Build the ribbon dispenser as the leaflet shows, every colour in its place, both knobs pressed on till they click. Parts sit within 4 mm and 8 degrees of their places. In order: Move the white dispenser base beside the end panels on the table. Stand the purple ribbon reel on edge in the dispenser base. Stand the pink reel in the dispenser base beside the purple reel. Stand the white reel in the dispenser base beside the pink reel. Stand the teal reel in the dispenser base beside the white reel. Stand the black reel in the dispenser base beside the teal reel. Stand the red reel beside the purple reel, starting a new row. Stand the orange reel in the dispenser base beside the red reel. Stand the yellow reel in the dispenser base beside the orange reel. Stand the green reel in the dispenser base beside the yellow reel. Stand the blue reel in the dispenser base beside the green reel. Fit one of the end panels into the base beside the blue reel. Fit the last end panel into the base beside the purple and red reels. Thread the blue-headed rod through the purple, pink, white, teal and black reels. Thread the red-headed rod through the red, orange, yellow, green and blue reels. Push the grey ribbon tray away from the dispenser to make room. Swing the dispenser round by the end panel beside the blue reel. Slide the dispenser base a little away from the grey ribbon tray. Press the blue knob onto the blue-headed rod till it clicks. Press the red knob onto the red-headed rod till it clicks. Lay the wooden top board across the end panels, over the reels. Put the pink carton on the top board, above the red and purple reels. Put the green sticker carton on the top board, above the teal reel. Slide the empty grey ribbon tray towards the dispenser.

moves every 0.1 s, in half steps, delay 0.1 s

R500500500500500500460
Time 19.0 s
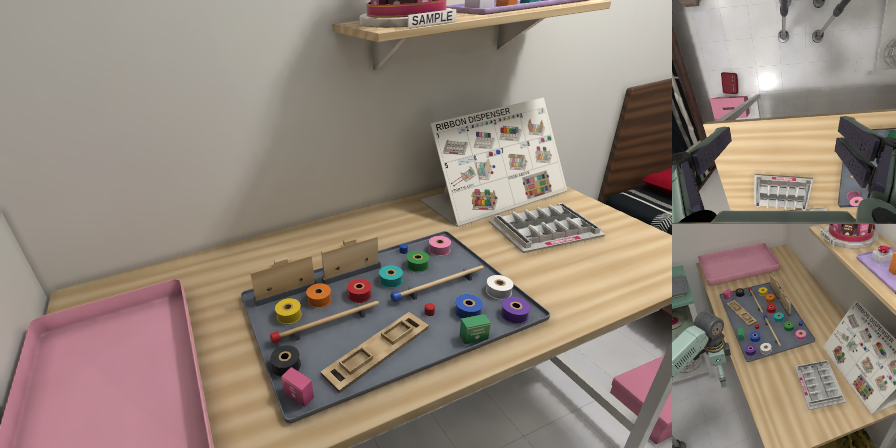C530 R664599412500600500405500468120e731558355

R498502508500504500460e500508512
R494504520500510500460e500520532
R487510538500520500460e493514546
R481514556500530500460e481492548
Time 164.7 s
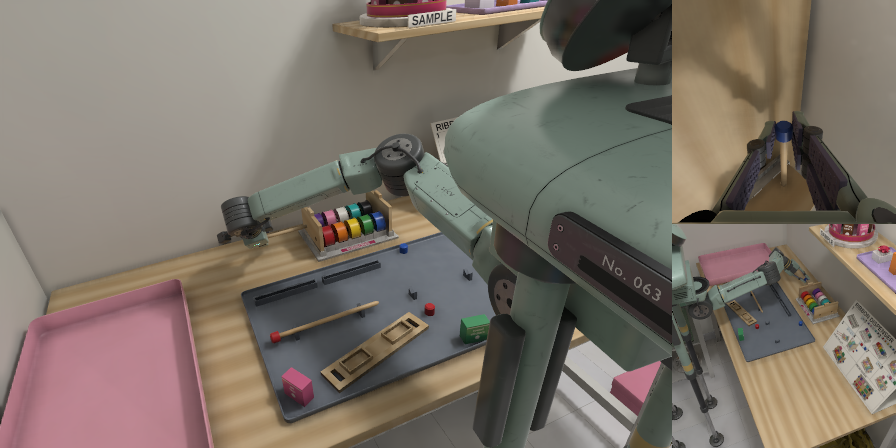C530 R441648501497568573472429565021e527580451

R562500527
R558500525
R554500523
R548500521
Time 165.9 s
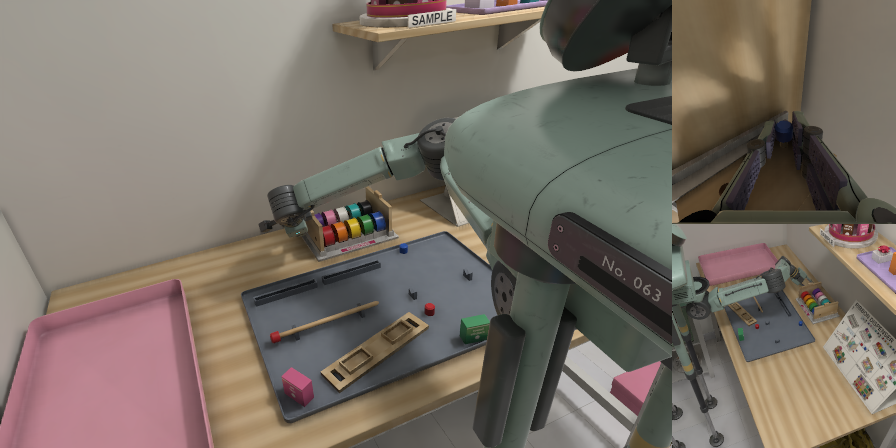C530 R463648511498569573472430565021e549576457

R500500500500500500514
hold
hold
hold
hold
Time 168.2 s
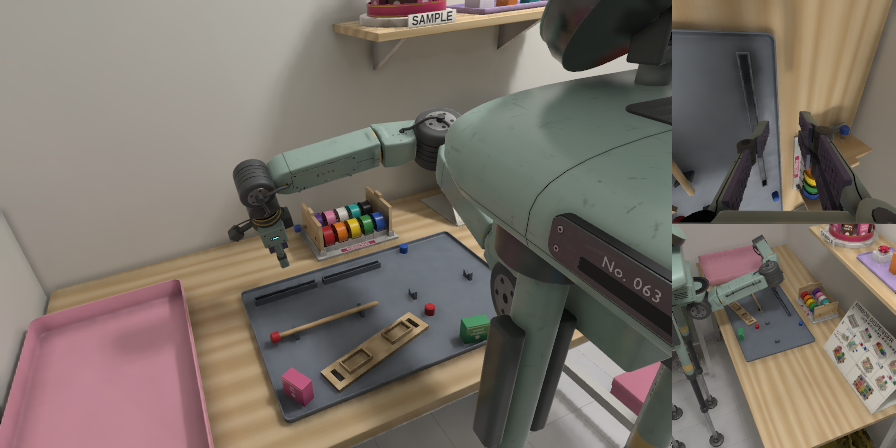C530 R459634456504592538466465587038e545570454

R498514382470498492500e468508494
R498516378470498492500e464508492
R498516382472498492500
R497522394474498492500
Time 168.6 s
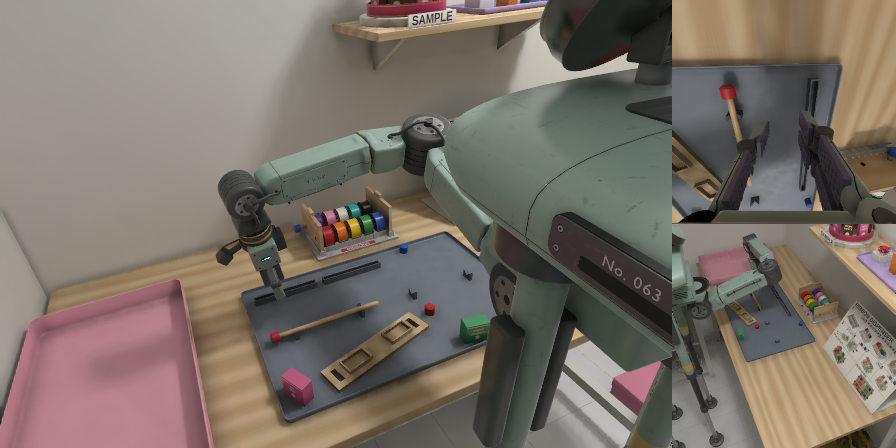C530 R459637431508598519463485592038e538571453

R499526412478498492500
R499526442486500496500
R498520468492500498500
R500512490
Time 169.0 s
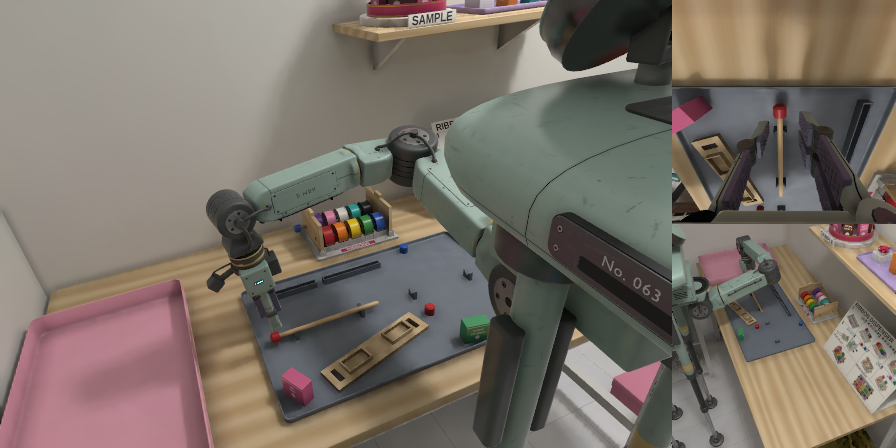C530 R458642415513599507462498592038e532576452

R500504498
hold
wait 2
R500508500
R500516498
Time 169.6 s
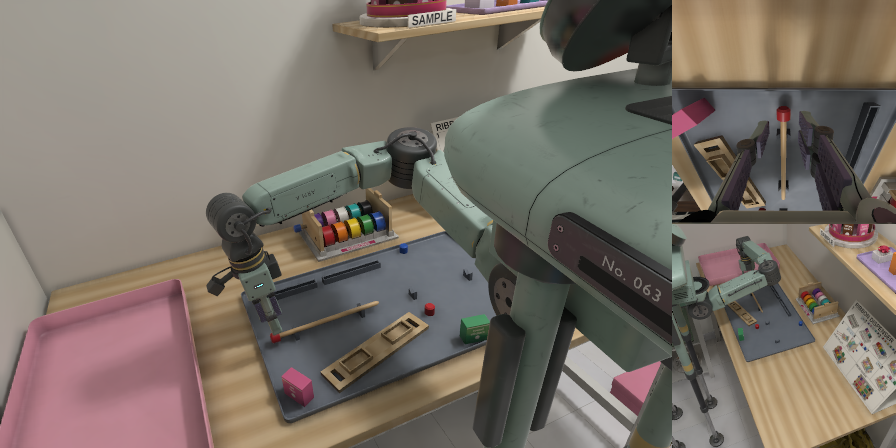C530 R458642415513599506462500592038e531577452

R500528498
R498536498
R500538500
R500534500
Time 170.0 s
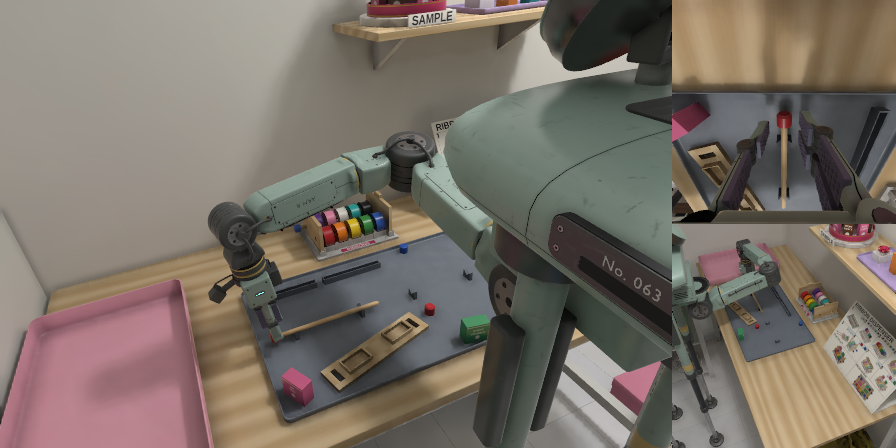C530 R458648414513599506462500592038e531580452

R500524500
R500516500
hold
hold
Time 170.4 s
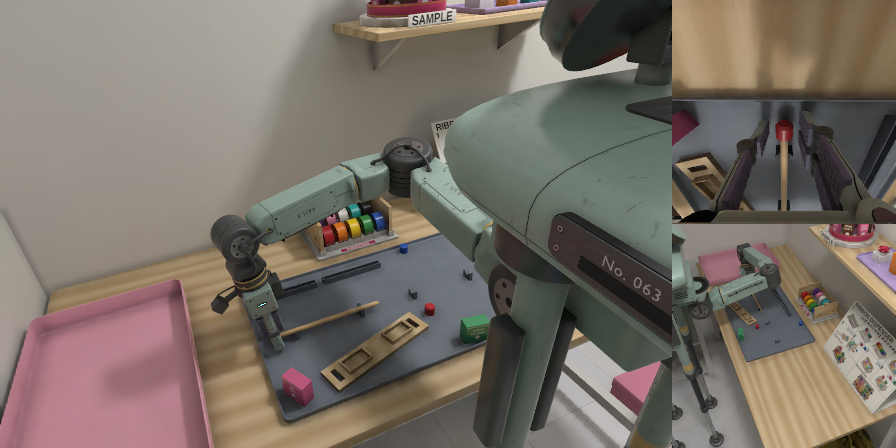C530 R458653414513599506462500592038e530582452

hold
R500500500498500500474
hold
hold
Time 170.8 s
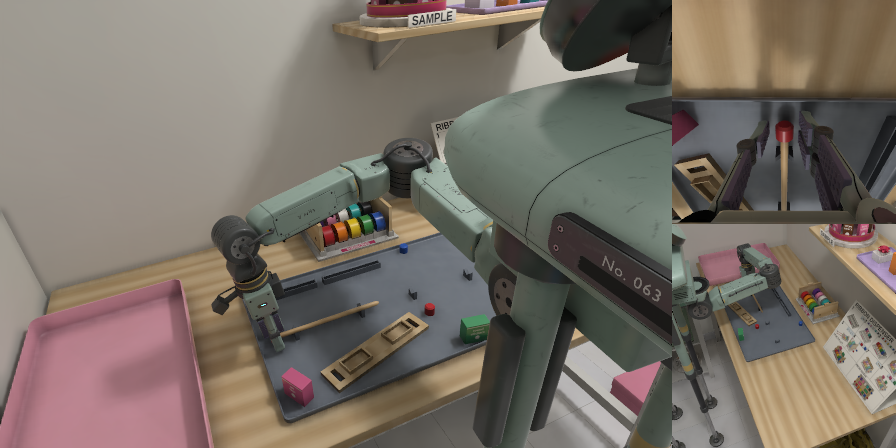C530 R458654414513599505462500592035e530583452

hold
hold
hold
hold
